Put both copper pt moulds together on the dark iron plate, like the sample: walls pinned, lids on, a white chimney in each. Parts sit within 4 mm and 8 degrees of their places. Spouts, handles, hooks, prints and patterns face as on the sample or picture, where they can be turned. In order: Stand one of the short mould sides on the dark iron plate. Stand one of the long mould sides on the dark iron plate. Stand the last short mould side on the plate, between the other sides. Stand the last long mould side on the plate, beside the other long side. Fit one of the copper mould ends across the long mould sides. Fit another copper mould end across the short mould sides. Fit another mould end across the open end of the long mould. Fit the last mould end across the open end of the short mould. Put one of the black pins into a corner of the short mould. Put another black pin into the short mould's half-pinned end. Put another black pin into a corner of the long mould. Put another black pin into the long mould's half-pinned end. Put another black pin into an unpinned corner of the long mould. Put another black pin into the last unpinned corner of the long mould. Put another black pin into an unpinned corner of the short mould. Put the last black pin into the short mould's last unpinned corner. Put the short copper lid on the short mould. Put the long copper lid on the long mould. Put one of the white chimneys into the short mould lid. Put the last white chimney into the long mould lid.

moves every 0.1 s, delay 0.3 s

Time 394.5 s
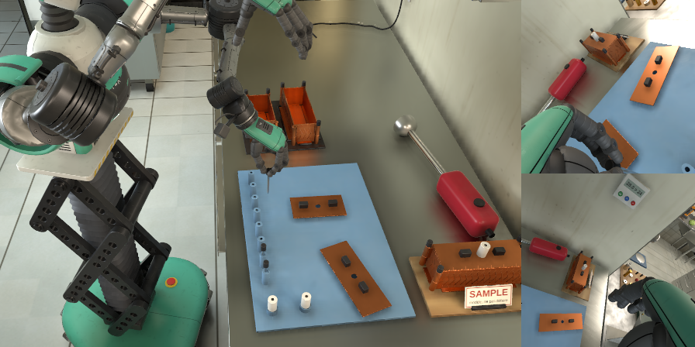C543 R502603445500600500598500482096t515488623i521606624m504606625r487607622l472604602e430604399 L505699477501600499402501522003t516464624i523448624m507443626r490459557l479459552e473647572

L510500563500504501500m499510495r500498499e466496553
L511499563500503500500e463497547
L510500563500503500500e460495543
L510501563501504500500
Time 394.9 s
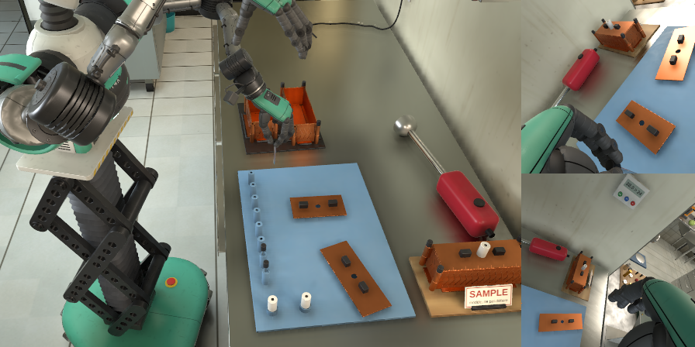C543 R502603445500600500598500482096t515488623i521606624m504606625r487607622l472604602e430604399 L509698503500600499404501528003t516464624i523448625m507443626r490458556l478459551e461644596

L510500562501504500500
L511501559500504500500
L510504554500503501500
L508507544500502501500
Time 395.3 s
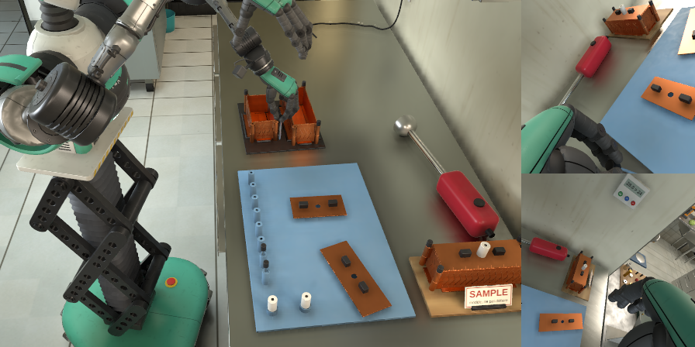C543 R502603445500600500598500482096t515488623i521606624m504606625r487607622l472604602e430604399 L514698530501600500406501533003t516464624i523448625m507443626r490457556l478459551e444643613

L505508532500502500500i499503499
L503509518
L501509507
L500506501
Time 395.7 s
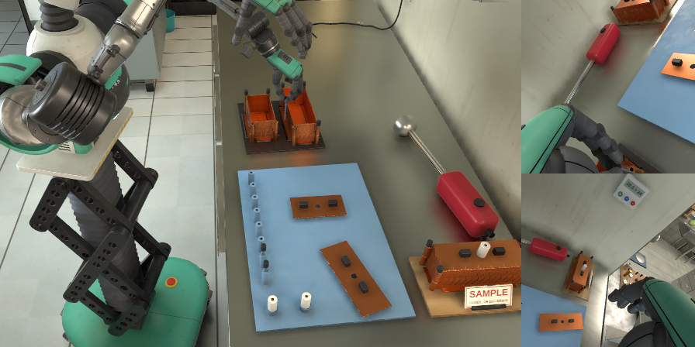C543 R502603445500600500598500482096t515488623i521606624m504606625r487607622l472604602e430604399 L518700551500600499407500537003t516464624i523448625m507443626r490457556l478459551e433642619

L500502500
hold
hold
L504500496500500499500
